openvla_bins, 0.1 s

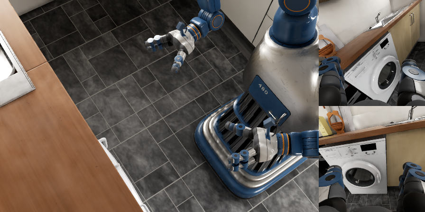R 15 -172 1311, -77 62 -15, -61 -62 50, 115, tips 0 -72 116, 15 70 117, -15 70 117. L 205 105 1066, -99 0 12, 9 -65 75, 115, tips 0 72 116, 15 -71 117, -15 -71 117. Camera 1976, 5 -42 -90

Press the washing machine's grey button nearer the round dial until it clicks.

123 146 128 130 125 123 255 128 128 128 128 128 128 128 128 128 128 128 128 128 128 128 255 128 128 128 128 128 128 128 128 128
